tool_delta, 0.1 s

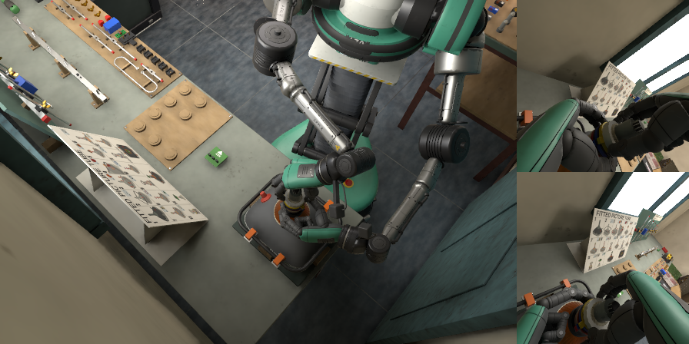R 84 890 375, 0 100 0, -97 0 23, 42, tips 14 17 124, 24 73 125, 6 75 125, -10 42 56, -22 42 51. L 87 917 371, -45 9 89, 87 -18 46, 45, tips 15 -18 124, 24 -77 126, 7 -78 125, -10 -43 56, -22 -42 50. Base. Camera 1152, 0 90 44, 100 0 0

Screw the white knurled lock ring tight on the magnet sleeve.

R500500501499500504485t502518496i499490498m500490498r500500500l500500500 L500500500500500499485t504483497i499510498m499512497r500501500l501501500 B500500500
